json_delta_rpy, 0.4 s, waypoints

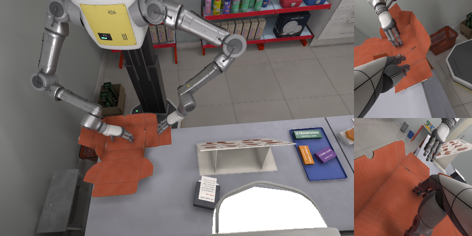R 477 -10 815, 9 4 -100, -11 99 3, 104, tips 9 -11 133, 24 113 135, 7 113 135, -11 114 131. L 378 319 856, -5 14 -99, -35 92 15, 40, tips 30 -105 101, 29 -155 104, 5 -166 110, -19 -156 105. Base. Camera 943 476 1886, -51 -13 -85, -13 99 -7

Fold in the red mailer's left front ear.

{"right": {"position": {"x": -0.2, "y": -0.8, "z": -7.5}, "rotation": {"roll": -0.5, "pitch": 0.3, "yaw": -0.1}, "grip": 0.89, "thumb": {"thumb_x": 1.0, "thumb_y": 8.1, "thumb_z": 2.0}, "index": {"index_x": 0.0, "index_y": -0.1, "index_z": 0.1}, "middle": {"middle_x": -0.7, "middle_y": 1.5, "middle_z": 1.5}, "ring": {"ring_x": 0.1, "ring_y": -0.2, "ring_z": 0.0}}, "left": {"position": {"x": -99.5, "y": -19.4, "z": -5.3}, "rotation": {"roll": 0.6, "pitch": 0.6, "yaw": -2.2}, "grip": 0.39, "thumb": {"thumb_x": 0.0, "thumb_y": 0.5, "thumb_z": 0.6}, "index": {"index_x": 0.5, "index_y": 0.3, "index_z": -0.1}, "middle": {"middle_x": 0.1, "middle_y": 0.0, "middle_z": 0.1}, "ring": {"ring_x": 0.0, "ring_y": -0.7, "ring_z": -0.1}}}
